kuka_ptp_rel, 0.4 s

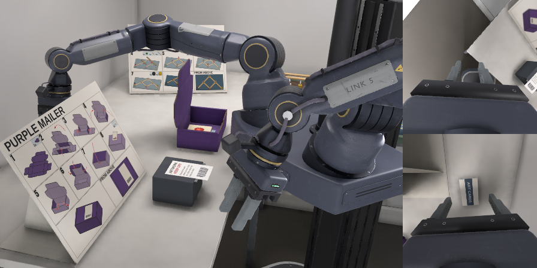R joints 50 70 62 56 -70 73 -54, 595 -432 86, 11 14 -98, 80 -60 0, 90. L joints 67 30 68 125 -68 39 42, 418 254 195, 34 -14 -93, -4 -99 13, 41. Torso joints 529. Base. Camera 804 839 677, -43 -80 -42, -89 46 4

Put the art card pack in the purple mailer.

R: PTP_REL {A1 0.12, A2 1.86, A3 -1.30, A4 -0.27, A5 -0.58, A6 -2.10, A7 -0.22}
